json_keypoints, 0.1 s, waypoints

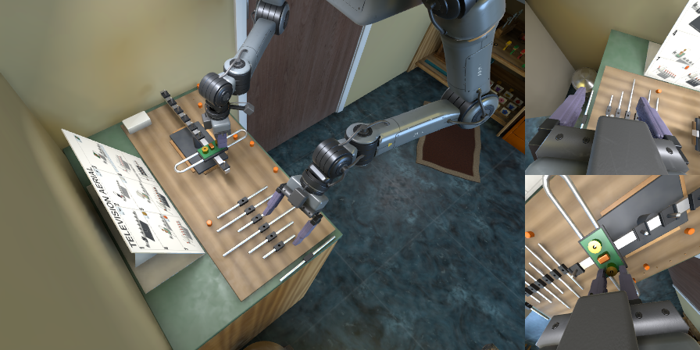R 351 -62 142, 0 0 -100, -28 -96 0, 25. L 372 297 207, 63 11 -76, 17 -98 0, 94. Base. Camera 624 539 967, -32 -43 -84, -84 54 4
{"right": {"points": [351.2, -61.9, 261.7, 357.7, -40.5, 141.7, 345.0, -83.9, 141.8]}, "left": {"points": [295.5, 283.6, 298.7, 381.5, 241.1, 206.8, 361.8, 353.4, 207.2]}, "base": [0.0, 0.0, 0.000]}

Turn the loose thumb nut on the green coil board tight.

{"right": {"points": [351.2, -68.6, 261.3, 343.7, -47.5, 141.3, 359.4, -90.0, 141.4]}, "left": {"points": [296.5, 284.1, 300.0, 381.6, 240.9, 207.7, 362.3, 353.3, 207.7]}, "base": [0.7, -0.1, -0.001]}
